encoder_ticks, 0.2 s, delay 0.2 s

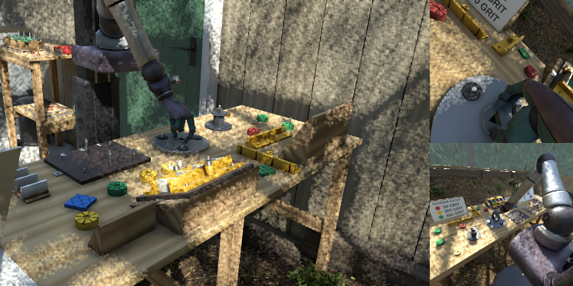R joints 37 58 29 114 2 -17 -44, 521 -20 32, 0 0 -100, 96 28 0, 34, tips 14 23 124, 25 70 125, 5 73 125, -10 41 57, -22 41 52. Torso joints 752. Base. Camera 1491 -846 501, -65 67 -36, 70 72 7
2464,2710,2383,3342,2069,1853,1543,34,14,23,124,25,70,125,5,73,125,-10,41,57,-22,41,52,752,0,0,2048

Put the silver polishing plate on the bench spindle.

2469,2674,2391,3356,2077,1870,1550,18,19,63,108,21,49,119,5,51,117,-10,43,55,-21,42,51,752,0,0,2048
